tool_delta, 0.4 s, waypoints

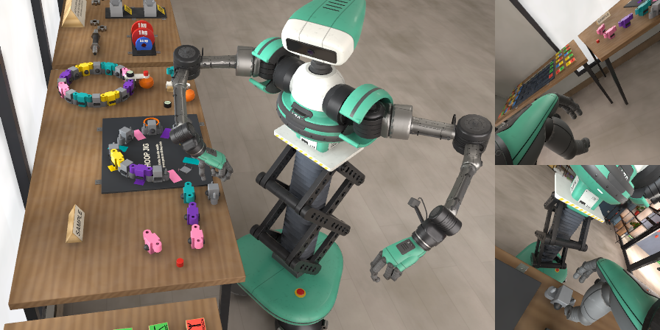R -28 1093 1321, 1 100 2, 99 -1 15, 52, tips 15 13 125, 24 80 126, 6 80 126, -10 40 66, -21 39 60. L 462 1051 902, -2 100 1, 95 2 31, 44, tips 16 -17 124, 24 -76 125, 7 -77 125, -10 -40 66, -21 -39 60. Base. Camera 1187, 5 62 79, 100 -8 0

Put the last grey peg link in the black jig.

R488506510500499495501t500500500i500500500m500500500r500500500l500499500 L500500500500500500499t500500500i501500500r500500500l500500500 B500500500
